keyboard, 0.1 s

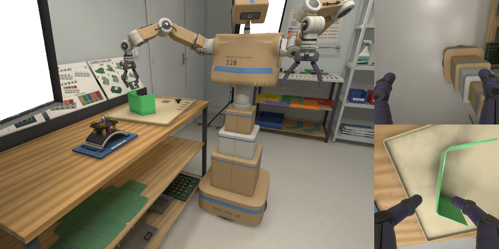R -363 279 1376, 0 100 1, 62 -1 79, 45, tips 0 -31 146, 0 31 146. L 506 201 955, 0 100 0, -90 0 44, 126, tips 0 75 146, 0 -74 147. Base. Camera 485, -1 38 93, 100 2 0

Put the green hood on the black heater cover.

R> f9 w3 e1
